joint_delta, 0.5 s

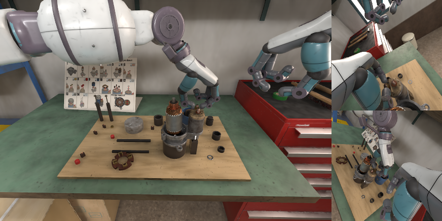R joints 4 110 58 127 106 -65 24, 571 -239 296, 0 0 -100, 84 53 0, 7, tips 24 39 134, 26 78 136, 9 54 93. L joints 142 30 -94 101 113 -59 -14, 678 -90 194, 1 6 -100, -13 99 6, 4, tips 24 -40 133, 27 -76 136, 9 -54 92. Torso joints 324. Base. Camera 258 2 436, 85 2 -52, 2 -100 0

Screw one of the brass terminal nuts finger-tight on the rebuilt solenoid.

Rt500500500i500500500m500500500 L499499501498502498497499t501500500i500500500m500500500 B500500500
